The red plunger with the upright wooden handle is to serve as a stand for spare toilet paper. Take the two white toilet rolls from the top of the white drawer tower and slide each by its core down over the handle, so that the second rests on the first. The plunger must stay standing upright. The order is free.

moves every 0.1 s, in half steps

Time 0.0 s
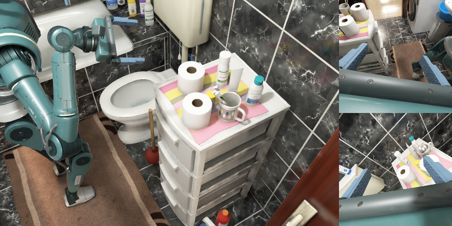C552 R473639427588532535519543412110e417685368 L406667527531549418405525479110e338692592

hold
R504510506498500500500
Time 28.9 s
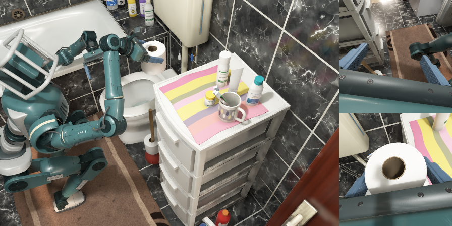C552 R481705491574555540547500412101e441727416 L406772527531549418405525479110e338797592

R449516597502484500500
R451526595500484500500
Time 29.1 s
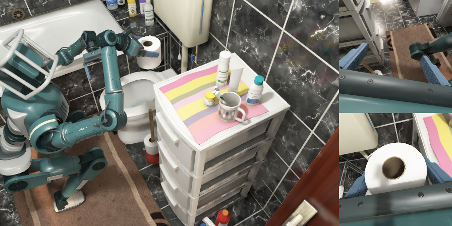C552 R475708504570555545553501416101e441726422 L406772527531549418405525479110e338797592

R455546585500482498500
R463568573500480498500
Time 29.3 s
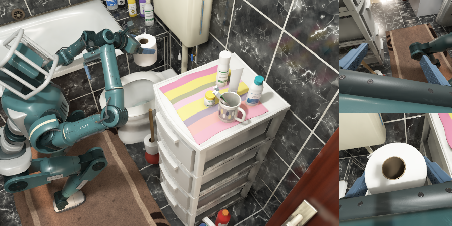C552 R470713513568554550559500419101e442727426 L406772527531549418405525479110e338797592

R477588552500480500500
R484596534500482500500
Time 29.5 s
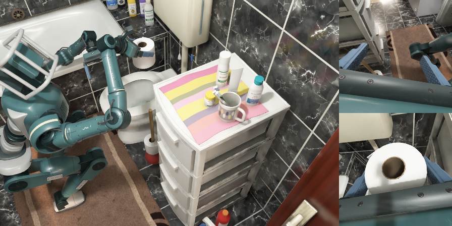C552 R468723518564555554564500424101e444732427 L406772527531549418405525479110e338797592

R494604518502484500500
R500606510502484500500
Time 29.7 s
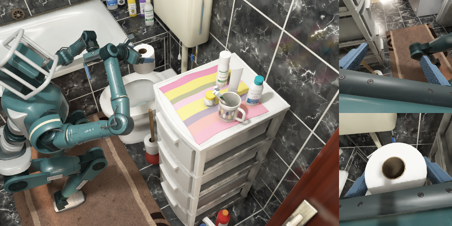C552 R467734519561554558569500427101e447739425 L406772527531549418405525479110e338797592

R502608504500484502500
R500608504500484502500e509558462
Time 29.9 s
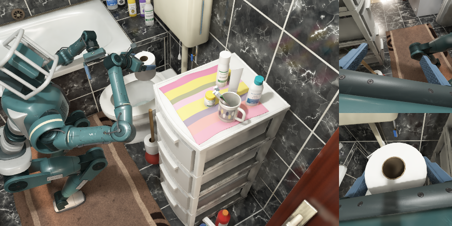C552 R468746520557554561573501431101e448746421 L406772527531549418405525479110e338797592

R500608504500486500500
R502608504500486500500
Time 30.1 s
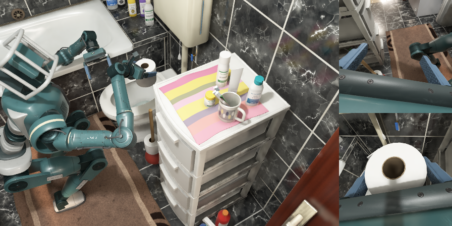C552 R468757520554554564576501435101e449752417 L406772527531549418405525479110e338797592

R502608504500486500500
R502608504500486500500
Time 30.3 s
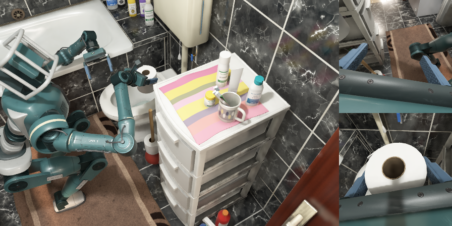C552 R468766521552554566579501438101e449759414 L406772527531549418405525479110e338797592

R500606504500486500500
R500608504500484500500e494546474
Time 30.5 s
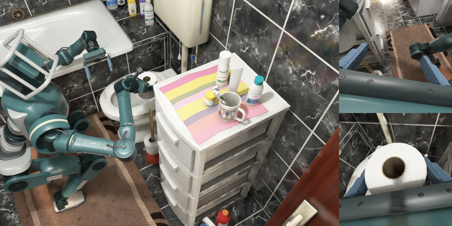C552 R468780521547554570582501443101e449765411 L406772527531549418405525479110e338797592

R500602504500486500500e492544478
R500594504500488500500e492544484
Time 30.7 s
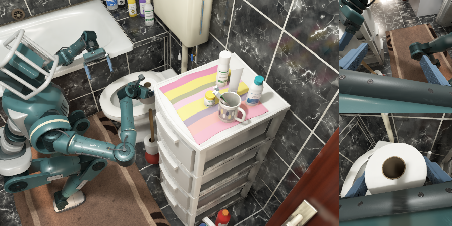C552 R468791522544554572585501448101e448770409 L406772527531549418405525479110e338797592

R500570502500490500500
R500550500498494500500
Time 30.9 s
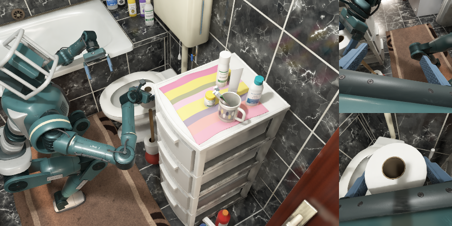C552 R468798522541554573587501451101e447774408 L406772527531549418405525479110e338797592

R500522500500496500500
hold
